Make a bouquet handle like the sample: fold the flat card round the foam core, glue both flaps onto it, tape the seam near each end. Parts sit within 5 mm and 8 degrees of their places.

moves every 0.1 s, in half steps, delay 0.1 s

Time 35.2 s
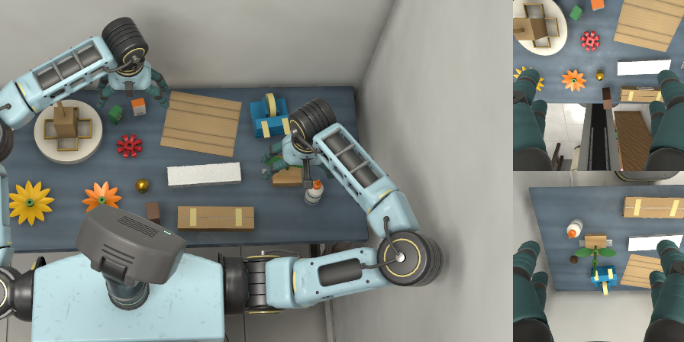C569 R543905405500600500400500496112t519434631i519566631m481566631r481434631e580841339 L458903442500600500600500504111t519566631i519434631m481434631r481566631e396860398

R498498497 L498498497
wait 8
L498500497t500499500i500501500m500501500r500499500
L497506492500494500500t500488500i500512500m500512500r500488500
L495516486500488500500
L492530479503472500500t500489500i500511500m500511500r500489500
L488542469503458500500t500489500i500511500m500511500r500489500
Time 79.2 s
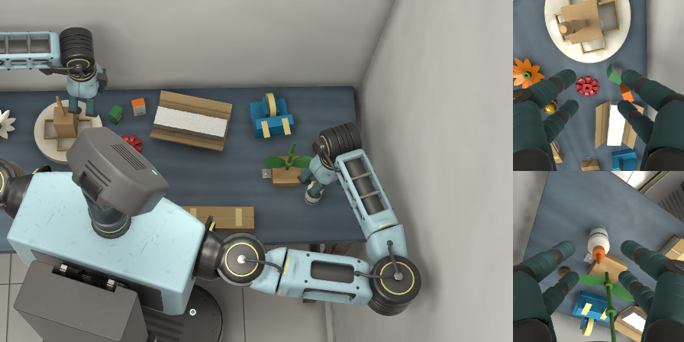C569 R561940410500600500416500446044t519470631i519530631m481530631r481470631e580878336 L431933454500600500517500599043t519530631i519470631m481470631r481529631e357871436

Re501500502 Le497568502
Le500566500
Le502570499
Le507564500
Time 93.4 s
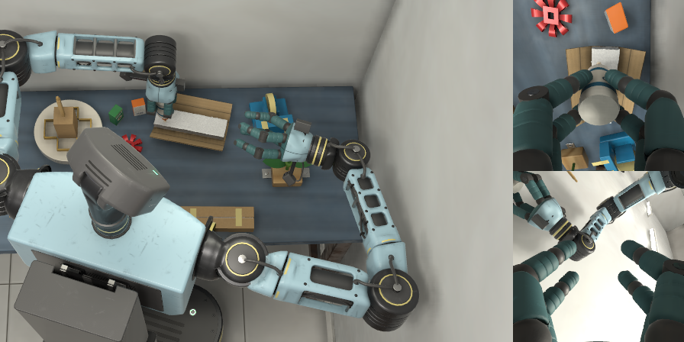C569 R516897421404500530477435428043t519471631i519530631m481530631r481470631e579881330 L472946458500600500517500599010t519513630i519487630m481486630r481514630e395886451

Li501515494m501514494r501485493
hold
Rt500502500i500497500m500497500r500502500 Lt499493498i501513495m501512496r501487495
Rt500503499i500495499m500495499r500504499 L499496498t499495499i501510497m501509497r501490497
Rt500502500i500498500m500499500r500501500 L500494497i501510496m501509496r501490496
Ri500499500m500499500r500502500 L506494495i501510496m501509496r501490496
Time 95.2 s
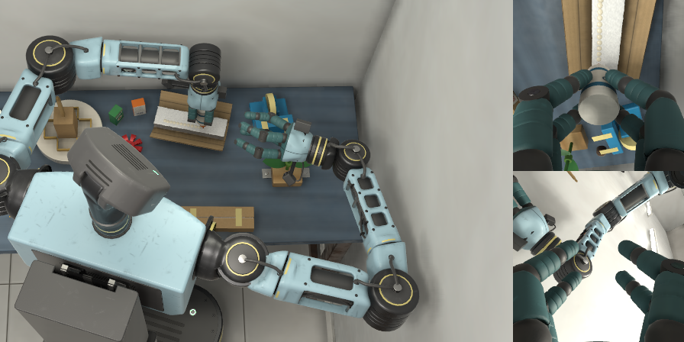C569 R516896421404500530477435428038t519473631i519527631m481527631r481473631e579881330 L497945454500600500516500599011t519514630i519486631m481486630r481515631e420886447

L539498513t499492497i501514494m501513495r501486494
L515498524i501514494m501513495r501486494
L488498528t499495498i501510496m501509496r501490496
L462498525i501510496m501509496r501490496
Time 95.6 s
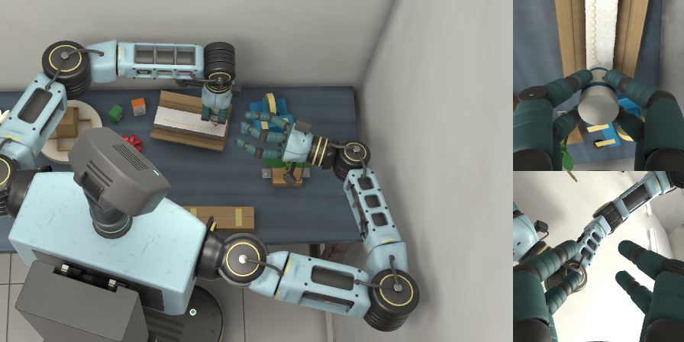C569 R516897421404500530477435428038t519473631i519527631m481527631r481473631e579881330 L501945456500600500517500599011t519514630i519487631m481486630r481514630e425886446

L444498521i501510496m501509496r501490496
L433498517i501510496m501509497r501490496
L428498513
L427500511
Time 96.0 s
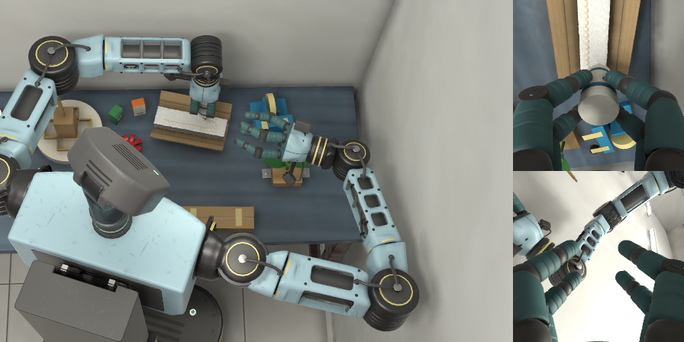C569 R516896421404500530477435428038t519473631i519527631m481527631r481473631e579881330 L493945459501600501517499599011t519514630i519487631m481486630r481514630e416886449

L425500512i501510496m501510496r501489496
L425500512i501510496m501510496r501489496
L425498512i501510496m501509496r501490496
L425498512i501510496m501509496r501490496
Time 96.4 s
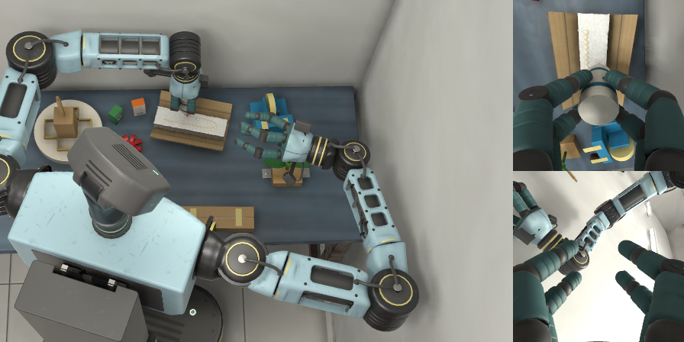C569 R516896421404500530477435428038t519473631i519527631m481527631r481473631e579881330 L482945461501600501516499599011t519514630i519487631m481486630r481514630e405886451

L425498512i501510496m501509497r501490496
L435492510i501510496m501509497r501490496
L449484508
L470472502
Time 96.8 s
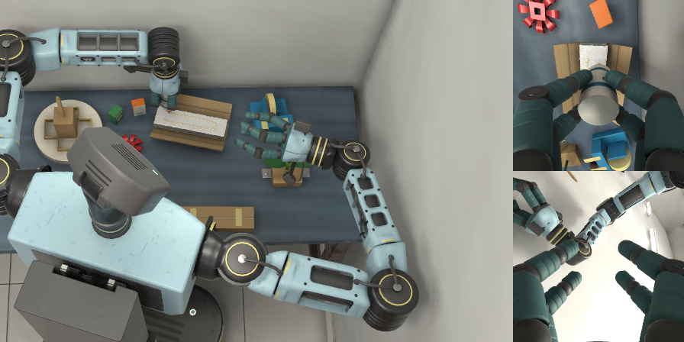C569 R516896421404500530477435428038t519473631i519527631m481527631r481473631e579881330 L472945463501600501517499599011t519514630i519487631m481486630r481514630e396885451

L485464496
L496454488
L501448482
L507438475496500488500
